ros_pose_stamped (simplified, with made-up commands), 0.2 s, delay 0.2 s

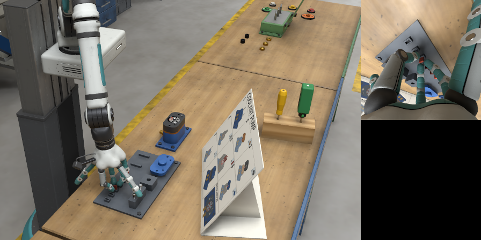R 364 -415 37, 14 -2 -99, 12 99 0, 17, tips 0 -17 147, 112 -36 129, 10 13 147, -10 13 147, -113 -37 129. Base. Camera 853 -1444 1020, -22 81 -55, 96 28 3
pose: {position: {x: 0.3644, y: -0.4151, z: 0.0374}, orientation: {x: 0.062, y: 0.996, z: -0.006, w: 0.070}}
gripper: {position: 0.0170}
thumb: {thumb_x: 0.0000, thumb_y: -0.0166, thumb_z: 0.1467}
index: {index_x: 0.1124, index_y: -0.0363, index_z: 0.1295}
middle: {middle_x: 0.0097, middle_y: 0.0134, middle_z: 0.1468}
ring: {ring_x: -0.0098, ring_y: 0.0130, ring_z: 0.1465}
little: {little_x: -0.1125, little_y: -0.0366, little_z: 0.1292}
base: {forward: 0.0000, left: 0.0000, turn_left: 0.000}

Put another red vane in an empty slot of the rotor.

pose: {position: {x: 0.3647, y: -0.4138, z: 0.0364}, orientation: {x: 0.062, y: 0.996, z: -0.006, w: 0.070}}
gripper: {position: 0.0060}
thumb: {thumb_x: 0.0000, thumb_y: -0.0104, thumb_z: 0.1468}
index: {index_x: 0.1125, index_y: -0.0364, index_z: 0.1293}
middle: {middle_x: 0.0067, middle_y: 0.0093, middle_z: 0.1468}
ring: {ring_x: -0.0068, ring_y: 0.0090, ring_z: 0.1465}
little: {little_x: -0.1125, little_y: -0.0366, little_z: 0.1291}
